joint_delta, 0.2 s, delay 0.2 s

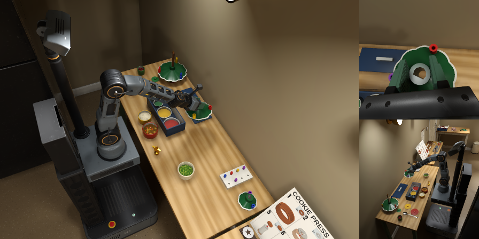R joints 6 6 123 -74 -9 -123, 560 -28 242, 81 6 -59, 17 -97 14, 37. Torso joints 484. Base. Camera -36 -858 1397, 31 53 -79, 90 -44 6

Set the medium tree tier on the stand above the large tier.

R362500464532576531490 B500500500
